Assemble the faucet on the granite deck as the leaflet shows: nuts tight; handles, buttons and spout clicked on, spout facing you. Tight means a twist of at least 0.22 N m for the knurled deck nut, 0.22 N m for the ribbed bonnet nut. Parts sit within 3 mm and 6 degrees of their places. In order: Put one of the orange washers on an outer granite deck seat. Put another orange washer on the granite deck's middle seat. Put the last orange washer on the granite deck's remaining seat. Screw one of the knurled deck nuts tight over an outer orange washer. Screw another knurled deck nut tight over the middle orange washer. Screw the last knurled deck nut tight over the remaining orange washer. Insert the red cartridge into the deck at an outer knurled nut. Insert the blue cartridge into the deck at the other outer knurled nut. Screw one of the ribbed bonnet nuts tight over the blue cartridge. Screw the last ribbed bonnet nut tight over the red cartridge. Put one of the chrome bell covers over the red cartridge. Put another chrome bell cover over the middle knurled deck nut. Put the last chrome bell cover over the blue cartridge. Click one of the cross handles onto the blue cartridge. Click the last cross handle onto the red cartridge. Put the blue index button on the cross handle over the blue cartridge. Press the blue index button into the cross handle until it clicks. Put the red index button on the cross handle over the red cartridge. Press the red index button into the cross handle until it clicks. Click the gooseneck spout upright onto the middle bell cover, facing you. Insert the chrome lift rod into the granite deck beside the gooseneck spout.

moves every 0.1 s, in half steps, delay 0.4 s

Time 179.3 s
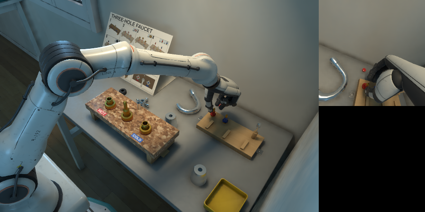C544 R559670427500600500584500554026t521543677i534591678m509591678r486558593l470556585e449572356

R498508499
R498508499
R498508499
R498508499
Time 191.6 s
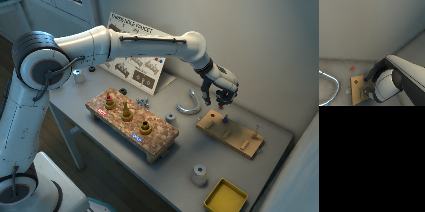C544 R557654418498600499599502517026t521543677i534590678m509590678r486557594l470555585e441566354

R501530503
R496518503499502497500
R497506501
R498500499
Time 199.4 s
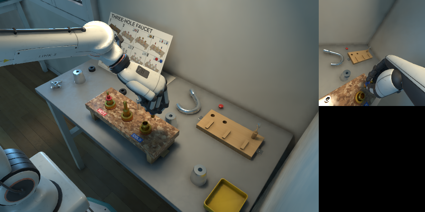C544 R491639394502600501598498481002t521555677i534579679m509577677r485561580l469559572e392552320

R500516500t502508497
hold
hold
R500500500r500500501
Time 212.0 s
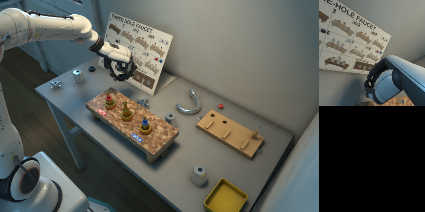C544 R456655461500600500592500540028t521540677i534589678m509589678r486560580l469560572e405554349

R539468408498488499500
R539470408498488499500
R539470406498488499500
R539470406497488501500
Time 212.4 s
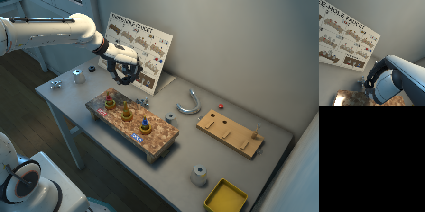C544 R465646442500600501587500549028t521540677i534589678m509589678r486560580l469560572e400551329

R539470406497488501500
R540474408498488499500
R539480410498488499500
R534488421497490501500
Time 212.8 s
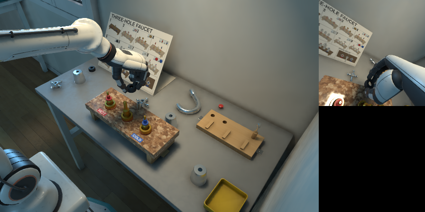C544 R474639422500600501582499557028t521540677i534589678m509589678r486560580l469560572e391553316

R529498436497490501500
R517516461498492499500
R509530482498494499500
R503536495
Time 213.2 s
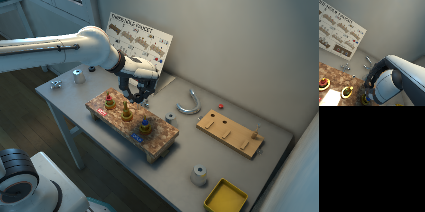C544 R482634402500600501576499565028t521540677i534589678m509589678r486560580l469560572e380555313

R501532498
R498522499498500499500
R500510500
hold
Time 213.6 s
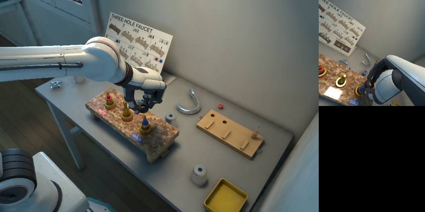C544 R487636393500600501572499569028t521540677i534589678m509589678r486560580l469560572e377555316

hold
hold
hold
hold
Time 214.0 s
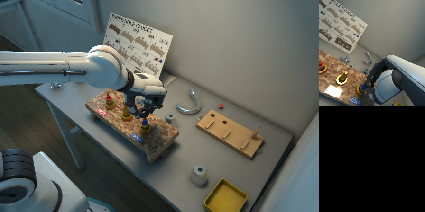C544 R487641392500600500572500570028t521540677i534589678m509589678r486560580l469560572e378555317

R500500500
R500502500
hold
Rt502513497r499501499
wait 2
R500502500
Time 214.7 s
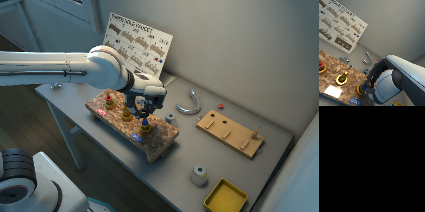C544 R487642392500600500572500569028t521540677i534589678m509589678r486560580l469560572e378555317

R503506499
R503510499
R501512498
R500510500
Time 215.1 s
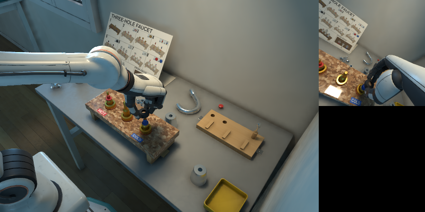C544 R487642392500600500572500569028t522540677i534589678m509589678r485561579l469560572e378555317

R500510500
R500510500
R501510498
R501512498
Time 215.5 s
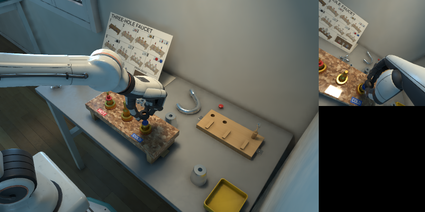C544 R487644392500600500572500569028t522540677i534589678m509589678r485561579l469560572e379554317

R500512500
R500512500
R500510500
R500510500
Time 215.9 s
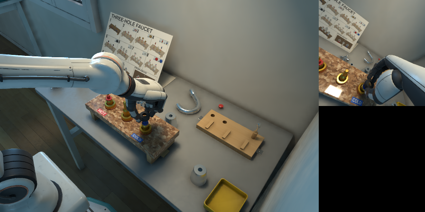C544 R487646392500600500572500569028t522540677i534589678m509589678r485561579l469560572e380554318

R500510500
R498510499
R499510497
R501510498
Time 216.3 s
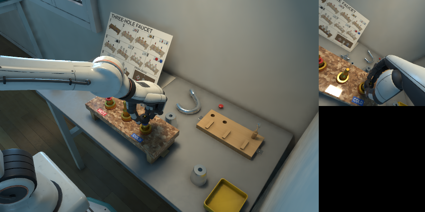C544 R487649392500600500572500569028t522540677i534589678m509589678r485561579l469560572e381554318

R500510500
R500508500
R500506500
R500506500
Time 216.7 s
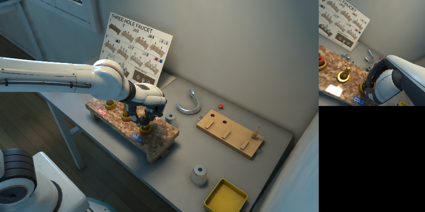C544 R487651392500600500572500569028t522540677i534589678m509589678r485561579l469560572e381554318

R500506500
R500506500
R500506500
hold
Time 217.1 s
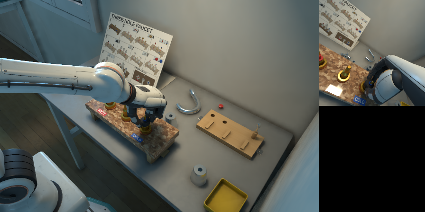C544 R487653392500600500572500569028t522540677i534589678m509589678r485561579l469560572e382554319

hold
R500500500
hold
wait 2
R500500500
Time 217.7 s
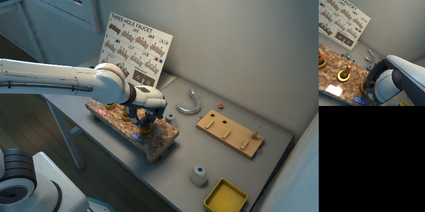C544 R487654392500600500572500569027t521540677i534589678m509589678r485561579l469560572e382553319

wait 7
Rt501511497i499495499m500497499r501500500l499500500
Rt500504499i500498500m500499500
Rt500499500i500501500m500501500
R500500500t500499500m500501500
Rt500499500i500502500m500502500
Rt500498500i500502500m500502500
Rt500495500i500506500m500506500r500499501l500499501
Ri500506500m500507500r499499505l502497506
Rt500498500r499498505l502498505
Rt500501500i500502500r500497509l502498507
Rr500500506l501500505
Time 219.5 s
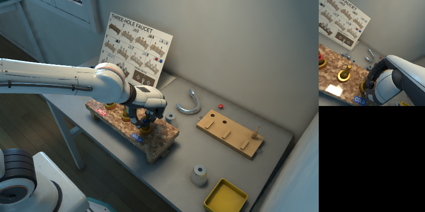C544 R487654392500600500572500569034t521537677i534592678m509592678r486561579l467560572e382553319

R500504500r500501505l500500504
R497508501r500500503l500500502
R481508515r500498504l500500502
R464502532r500499502l501500502
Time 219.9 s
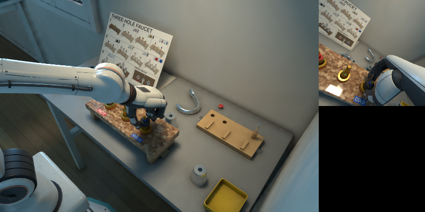C544 R487654392500600500572500569042t521534677i534598678m509598678r486557588l469556579e382553319

R463500517r500500501l501499501
R472498489l501499501
R502498470
R534498463
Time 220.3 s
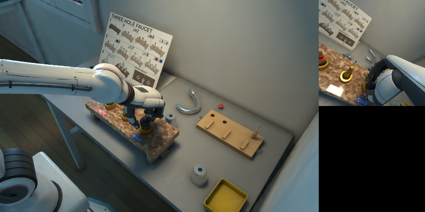C544 R484655395500600500572500569042t521535677i534598678m509598678r486557593l469557583e382553318

R548502452m498493498
R544502450m498491498
R544502488500500500500
R545502531i498493499m501500500
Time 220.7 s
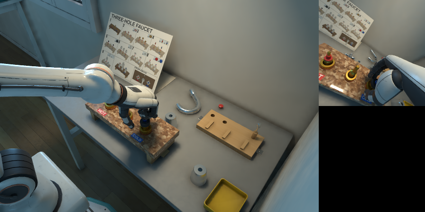C544 R482655393501600500572499570046t521535677i534598678m510606680r486557593l470556584e378555315

R514500545m501502500
R474498534i499500500
R460496536i500501500
R466498543t507505500
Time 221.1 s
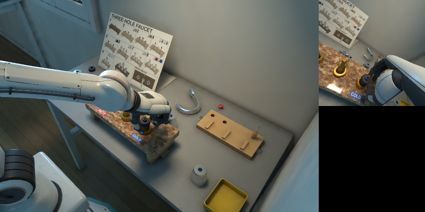C544 R492655388500600501572500570042t521534677i534599678m508596678r486557593l470556584e383553321

R461500516t508509499
R449500477t505510499
R476498457t501502500
R523498458t498499500
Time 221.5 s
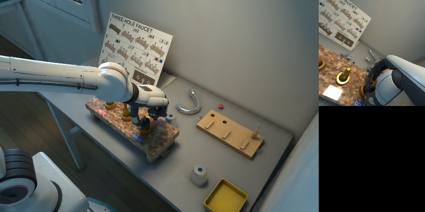C544 R488655396500600500572500570049t518528677i533598678m509598678r486557593l470556584e386553320

R545502453t498498500
R543500452m499491498
R545500486i499495499
R545502531i499492499m500499500
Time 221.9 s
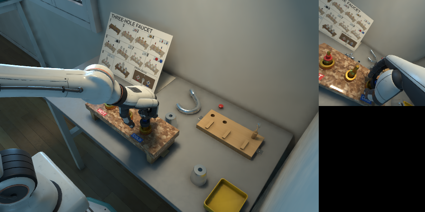C544 R482655393501600501571498570044t523536677i533599678m510606679r486557593l470556584e378555315

R516502545i500497500m500502501
R476500535i501500500
R462498537i500501500m500501500
R465498545t507505500
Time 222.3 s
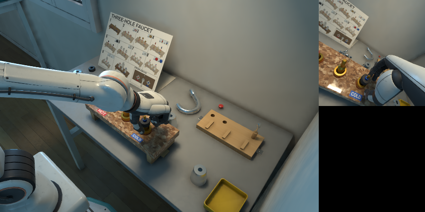C544 R492655388500600501572499570041t522535676i533599678m509596677r486557594l470556584e382553321

R458498517t507509500
R449500477t504510499
R477500455t500502499
R524498456t499499500
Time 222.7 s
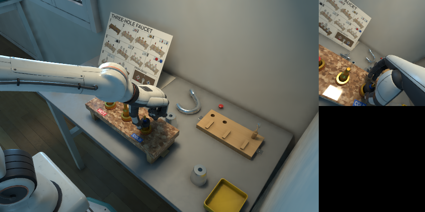C544 R488655396500600500572500570049t518527677i534598678m509598678r486557594l470556584e386553320

R545500453t498498500
R543500452m499492498
R545502486
R545502531i499493499m500499500
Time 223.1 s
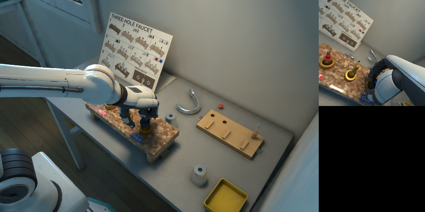C544 R482655393501600501571498570044t523537676i533598678m510605679r486557594l470556584e378555315

R516500545m500501500
R475500537i500499500
R459498538i500501500
R466498543t508505500
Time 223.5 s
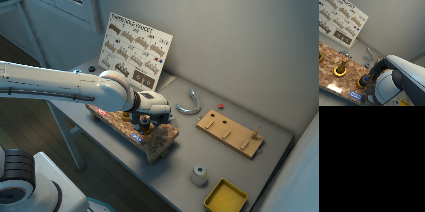C544 R492655388500600501572500570041t521535676i534599678m509597677r486557594l470556584e382553321

R459498516t509509500
R449500477t505510499
R478498458t500502500
R523498458t498499500
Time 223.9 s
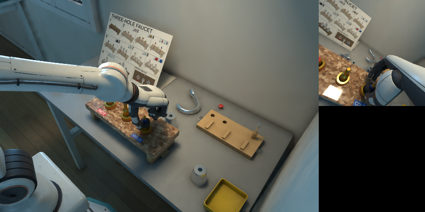C544 R488655397500600500571500570049t517527677i533598678m509598677r486557594l470556584e386553320

R543502452t498498500m499494499
R544502450m499492499
R545500486
R547502532i499493499m500499500
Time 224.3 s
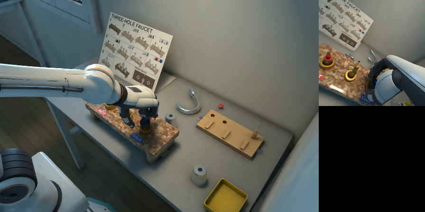C544 R482655393501600501571499570044t523536677i534598678m510605679r486557594l470556584e378555315

R516500545m500501500
R476500535i500499500
R460498536m500501500
R466500543t507505500i500501500
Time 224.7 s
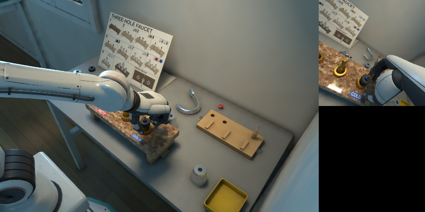C544 R491655388500600501572499570042t522535677i534599678m509597678r486557594l470556584e382553321

R459500516t507509499
R450498475t504510499
R477498455t500502500
R523498458t498499500
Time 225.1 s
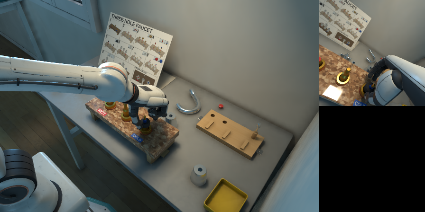C544 R488655397500600500571500570049t518527677i534598678m509598678r486557594l470556584e386553320

R545502453m499493498
R544502450m499491498
R545500486t500499500i499496500
R545502531i499493499m501500500
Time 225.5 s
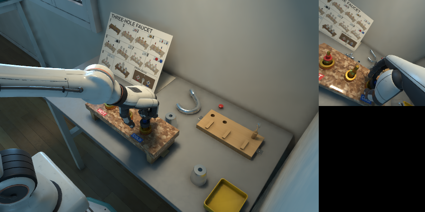C544 R481655394501600501572498570043t523537676i534599678m510604679r486557594l470556584e378555315

R516502545m500502500
R476500535i500499500
R460496536i500501500m500501500
R465498545t507505500
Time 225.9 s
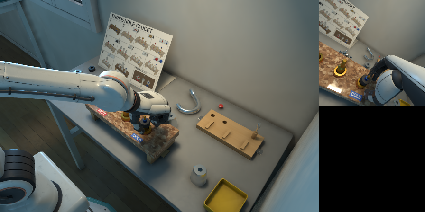C544 R492655388500600501572499570041t521535676i534599678m509596678r486557594l470556584e382553321

R459500516t507509500
R450500475t504510499
R477498455t500502500
R523498458t498499500
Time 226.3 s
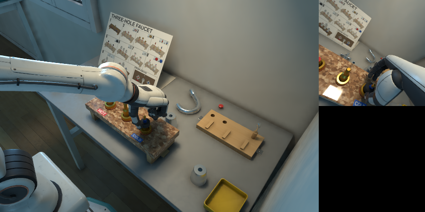C544 R488655397500600500572500570049t518527677i534598678m509598678r486557594l470556584e386553320

R545502453t498498500m499494499
R542502447m499491498
R526500461i499496500
R509502482i499492499m500499500
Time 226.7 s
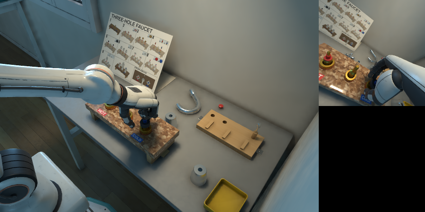C544 R482655393501600501571499570044t523536677i534598678m510606679r486557594l470556584e378555315

Ri499491499m500502500
R499500497i499491499
Ri499491499m500501500
R504500506i499491498
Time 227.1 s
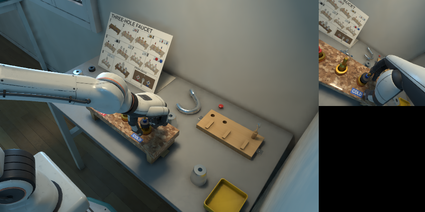C544 R489655385500600501572499570044t521535676i534604679m509597677r486557594l470556584e380554320

R524500532i499491498
R531500551
R500500545i501500500
R468500533i501504501
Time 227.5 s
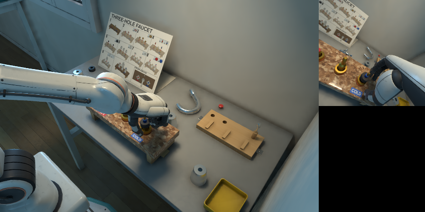C544 R489655385500600500572499569043t521535676i534601679m509598678r486557594l470556584e380554320

R463498540i501505501
R465498539t507506500
R455500505t506510499
R453500468
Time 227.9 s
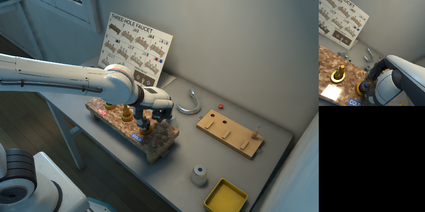C544 R491655393500600499572501570044t516531677i533594677m509598678r486557594l470556584e387552322

R491498455t500501500
R533498456t499498500
R547502450m499493498
R543500459t499499500m499492498
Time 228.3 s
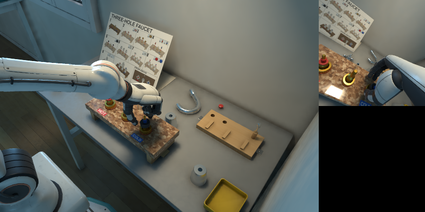C544 R484655398500600500572500570042t522535677i534598678m509598678r486557594l470556584e383553318

R547502501i498494499
R539502539i498493499m500500501
R501500543i499499500m500502501
R470498534
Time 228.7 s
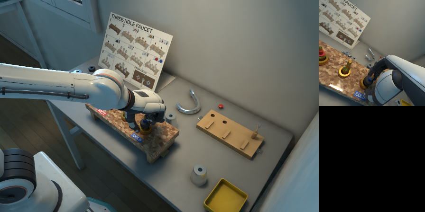C544 R487655388500600501571499570045t522535676i536604679m509599678r486557594l470556584e379554319

R463498540i500501500
R465500539t508506500
R455498505t507510499
R453498468t504508499
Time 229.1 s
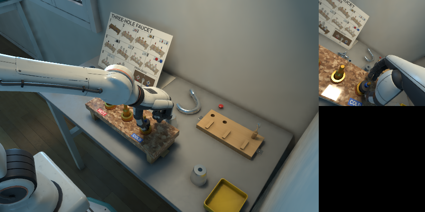C544 R491655393500600500571500570046t516530677i533597678m509598678r486557594l470556584e387552322

R491498455t500501500
R533500456t498499500
R547502450t498498500m499492498
R542500460m500492498
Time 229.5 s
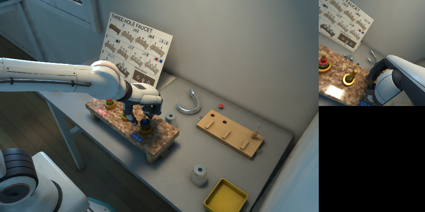C544 R482655396501600500572500570041t523536676i533598678m509599678r486557594l470556584e383553318

R547502501i499494499m500497499
R539502539i499493499m500501500
R503502544i500498500
R470498534i501500500
